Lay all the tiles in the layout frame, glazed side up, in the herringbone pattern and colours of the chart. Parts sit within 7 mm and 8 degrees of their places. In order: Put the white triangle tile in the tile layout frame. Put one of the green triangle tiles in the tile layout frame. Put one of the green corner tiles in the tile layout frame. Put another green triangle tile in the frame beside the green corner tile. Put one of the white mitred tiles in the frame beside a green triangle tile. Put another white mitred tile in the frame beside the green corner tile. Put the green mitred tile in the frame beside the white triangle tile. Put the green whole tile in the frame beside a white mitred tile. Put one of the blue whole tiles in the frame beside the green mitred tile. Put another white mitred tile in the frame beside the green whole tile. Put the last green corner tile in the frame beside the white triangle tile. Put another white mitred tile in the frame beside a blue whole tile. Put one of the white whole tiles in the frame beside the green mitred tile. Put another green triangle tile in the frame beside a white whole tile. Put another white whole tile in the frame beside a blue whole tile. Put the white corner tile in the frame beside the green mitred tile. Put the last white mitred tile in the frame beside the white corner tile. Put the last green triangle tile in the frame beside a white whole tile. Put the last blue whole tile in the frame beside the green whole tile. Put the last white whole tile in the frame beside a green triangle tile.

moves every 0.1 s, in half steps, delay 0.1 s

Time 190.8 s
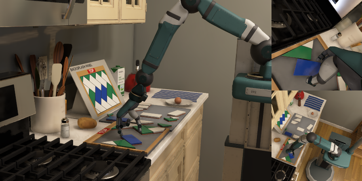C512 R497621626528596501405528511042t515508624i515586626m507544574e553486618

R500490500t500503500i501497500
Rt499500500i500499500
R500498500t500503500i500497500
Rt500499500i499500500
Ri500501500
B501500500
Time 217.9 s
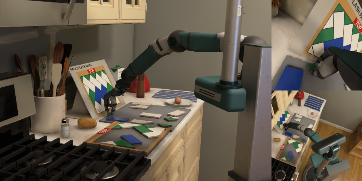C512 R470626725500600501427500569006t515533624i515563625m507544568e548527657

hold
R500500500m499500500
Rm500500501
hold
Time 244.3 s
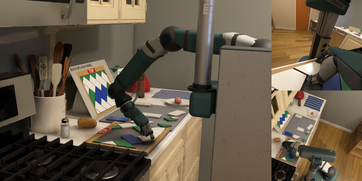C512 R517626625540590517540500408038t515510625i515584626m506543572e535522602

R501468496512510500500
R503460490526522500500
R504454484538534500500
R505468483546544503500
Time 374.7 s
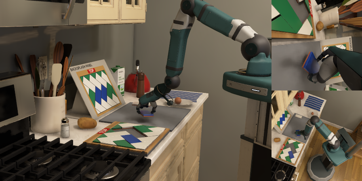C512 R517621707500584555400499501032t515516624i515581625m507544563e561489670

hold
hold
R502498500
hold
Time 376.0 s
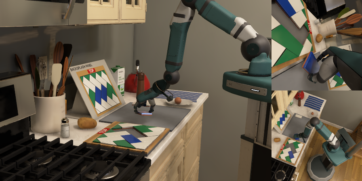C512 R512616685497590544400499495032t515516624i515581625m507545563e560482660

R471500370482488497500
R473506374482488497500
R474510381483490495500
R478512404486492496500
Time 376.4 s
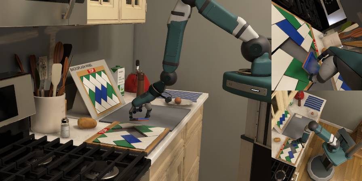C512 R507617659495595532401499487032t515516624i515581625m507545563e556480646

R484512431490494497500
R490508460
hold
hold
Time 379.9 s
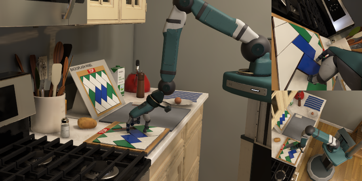C512 R505626644495597525402499483038t514512624i515585625m507545563e549487637

Rm500499507
Rm500500506
hold
hold
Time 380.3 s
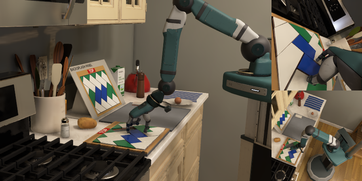C512 R505626644495597525402499483039t515510624i515585625m507543572e549487637

R500494500i500499500m500501501
R500488500
R499484504497504495500
R496482512493510491500
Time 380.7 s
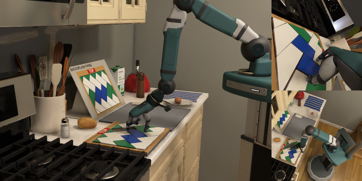C512 R505624644495597525402499483039t515510624i515584625m506544574e549486637

R492482527486520484500
R490484539481532477500
R489490545478538472500
R489500545478538472500
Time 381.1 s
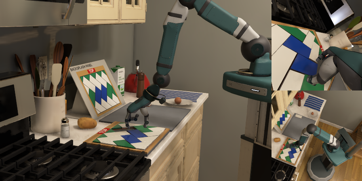C512 R504621648509598516401509496039t515510624i515584625m506544574e553482640

R492506537483532477500
R496508528488522484500
R498504514495512493500
R501502506
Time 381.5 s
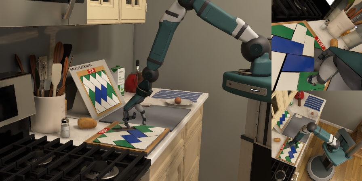C512 R503622655527596499405526517039t515510624i515584625m506544574e553483644

R500500502500500500500
hold
hold
hold
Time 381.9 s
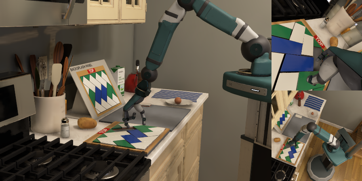C512 R503622655528596498406527518039t515510624i515584625m506544574e552484645

hold
hold
R500506500
R500512500
R500516500
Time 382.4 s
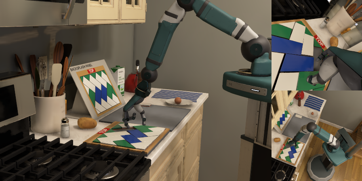C512 R503623655528596498406527518039t515510624i515584625m506544574e552484645

R500516500
R502512498
hold
R503502496500498500500
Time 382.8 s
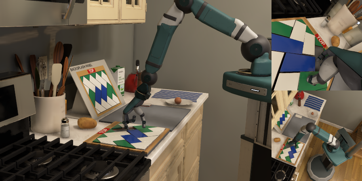C512 R503626655528596498406527518039t515510624i515584625m506544574e551486645

R503500494
R503500492500498500500
hold
hold
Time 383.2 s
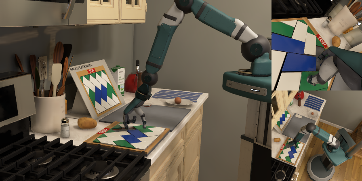C512 R504626654528596499405527517039t515510624i515584625m506544574e551486645

hold
R500496500
R500492502
R500482502
R500476500
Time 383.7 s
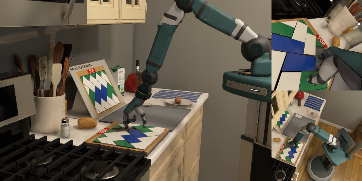C512 R504625654528596499405527517039t515510624i515584625m506544574e551486645

R500484500
hold
hold
R500500500
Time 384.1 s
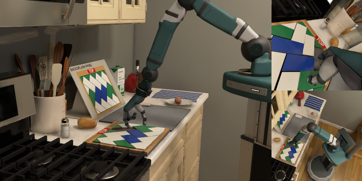C512 R504622654528596499405527517039t515510624i515584625m506544574e553483644

hold
hold
R501486518500508502500t500499500i500501500
R504476541497518504500
R511480576497532510500
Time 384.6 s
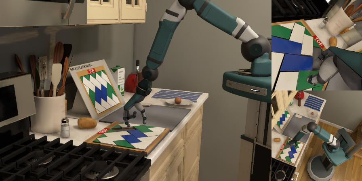C512 R504620657527596497406526521040t515510624i515584625m506544574e553482645

R516492610496546514500
R519498630495554517500
R519500638495556517500
R521500641497556520500
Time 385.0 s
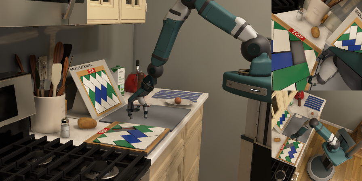C512 R506618679514598487416519550040t515509624i515585625m506544574e558481656

R523500641497554520500
R523500641497552520500
R523500641499550520500
R523502641499548522500
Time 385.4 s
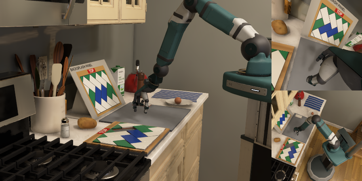C512 R510618707494598482439510579040t515509624i515585625m506544574e564485670

R523502639501546522500
R525502639501544522500
R526502637501544522500
R524504637500542524500
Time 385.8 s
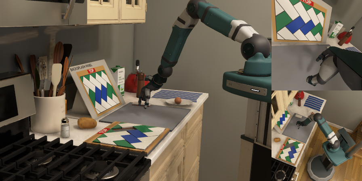C512 R513618736473595487467504594040t515509624i515585625m506544574e570491682

R522508637500540524500
R522512637502538525500
R522514635502536525500
R523518629502534525500
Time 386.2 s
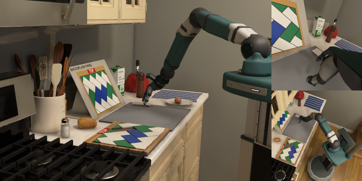C512 R516620764455589497495501600040t515509624i515585625m506544574e575502692

R520520618503530523500
R518518596503524519500
R514514571504516515500
R508508538
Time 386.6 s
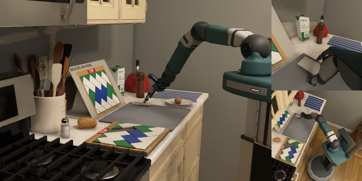C512 R519623787443582507514501599040t515509624i515585625m506544574e579518699

R504504513502504502500
hold
R502500500
hold
hold
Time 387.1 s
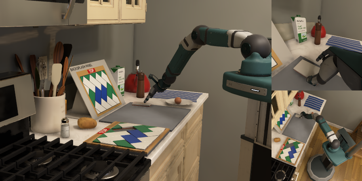C512 R520624790441580510517501599040t515509624i515585625m506544574e580523700

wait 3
R488512502502498502500
R473522504
R469528503501498504500
R475524502
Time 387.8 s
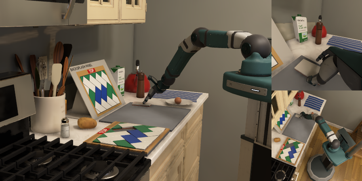C512 R517626790440580510516500599040t515509624i515585625m506544574e579527700

R488518502
R498510502
R500504500
hold
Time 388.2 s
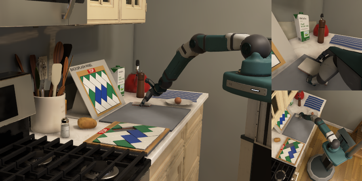C512 R514630791439579510516500599041t516509624i515585625m506544574e578533700

hold
Rt499505500i500495500
hold
Ri500495500
R502504500t499504500i500495500
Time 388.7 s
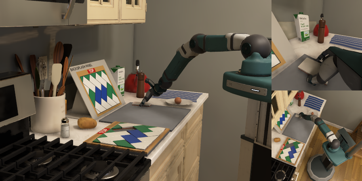C512 R514630791439579510515500599037t516511624i515582625m506544574e578533700

Rt499504500i500495500
Rt499504500i499500500
Rt499500500i500501500
R502504500500500500500t499503500i500496500
R502504500t499507499i500491499m500500497
Rt500511499i501489499
R500498498m500500497
R502488498t500511499i501489499m500500497
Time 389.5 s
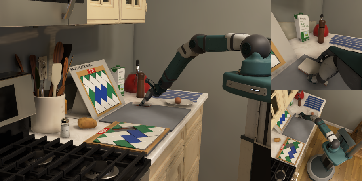C512 R514630791439578510516500599032t516514624i515578625m507544572e578533700

R500476500m500500497
R500464500m500500497
R500470498
Rm500500497
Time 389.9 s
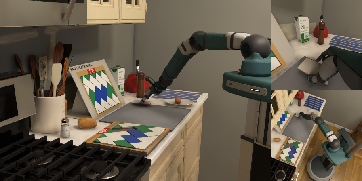C512 R514626791439578510516500599032t515514624i515577625m507544568e578528700

hold
R500498502
Rt501511499m500500497
R500492490
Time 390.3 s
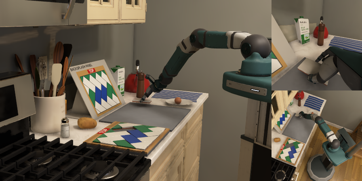C512 R514624791439578510516500599032t515514624i515577625m507544565e578527700

R496480473500498500500
R490476446500494500500
R485484413500492500500
R479494386500488502500
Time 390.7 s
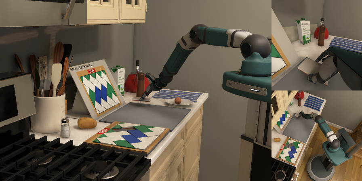C512 R513621785439578509514500599032t515514624i515577625m507544563e577520698

R477498373500486502500
R475500369500484500500
R474500367500484500500
R472500366498482502500
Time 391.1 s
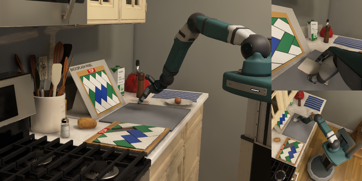C512 R509620760437578504505499600032t515514624i515577625m507544563e572507692

R472502366498482502500
R472502366498480500500
R472500366500480500500
R472500366500480502500
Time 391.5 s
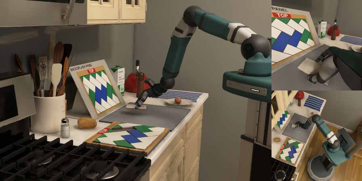C512 R504620733437578495492499600032t515514624i515577625m507544563e566500683

R472502364498478502500
R472502364498478502500
R472502364498476502500
R472504366500474500500
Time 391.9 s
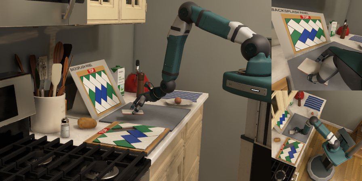C512 R499620705438577486477499597032t515514624i515577625m507544563e558497673

R472508366500474500500
R473510369498474502500
R475512373498476502500
R478510391498478502500
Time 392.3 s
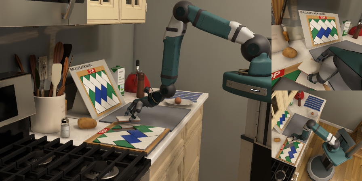C512 R494622678441577475460499592032t515514624i515577625m507544563e551496661

R483510414500482500500
R488506446500488500500
R494502475
hold
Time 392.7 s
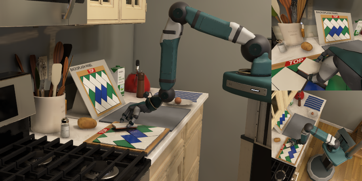C512 R491624660445577467448499586032t515514624i515577625m507544563e546498651

hold
hold
hold
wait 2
Rt502511499m500501500
